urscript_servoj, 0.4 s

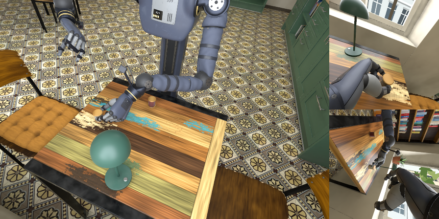R joints 85 83 -91 128 83 -25 -61, 506 -241 968, 79 0 -62, 0 100 0, 48, tips 15 4 125, 15 90 125, 6 44 74, -10 40 65, -22 39 59. L joints 27 11 -42 94 3 -47 93, 618 -48 822, 32 -77 -56, -92 -38 0, 17, tips 15 -22 124, 15 -64 125, 7 -44 68, -10 -40 60, -21 -40 54. Torso joints 630. Camera 959 320 1374, -65 -20 -74, -38 92 9
servoj([1.4830, 1.4504, -1.5897, 2.2344, 1.4405, -0.4359, -1.0653]) # right
rq_move(129) # right
set_thumb([0.015, 0.004, 0.125]) # right
set_index([0.015, 0.090, 0.125]) # right
set_middle([0.006, 0.044, 0.074]) # right
set_ring([-0.010, 0.040, 0.065]) # right
set_little([-0.022, 0.039, 0.059]) # right
servoj([0.4776, 0.1871, -0.7328, 1.6352, 0.0559, -0.8191, 1.6236]) # left
rq_move(211) # left
set_thumb([0.015, -0.022, 0.124]) # left
set_index([0.015, -0.064, 0.125]) # left
set_middle([0.007, -0.044, 0.068]) # left
set_ring([-0.010, -0.040, 0.060]) # left
set_little([-0.021, -0.040, 0.054]) # left
set_torso([0.630])

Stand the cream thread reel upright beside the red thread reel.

servoj([1.4834, 1.4503, -1.5893, 2.2360, 1.4374, -0.4367, -1.0618]) # right
rq_move(128) # right
set_middle([0.006, 0.043, 0.074]) # right
set_little([-0.021, 0.040, 0.059]) # right
servoj([0.4409, 0.2335, -0.7206, 1.7058, 0.0701, -0.8306, 1.6200]) # left
rq_move(250) # left
set_thumb([0.016, -0.030, 0.123]) # left
set_index([0.016, -0.057, 0.123]) # left
set_middle([0.007, -0.044, 0.065]) # left
set_ring([-0.010, -0.041, 0.058]) # left
set_little([-0.021, -0.041, 0.052]) # left
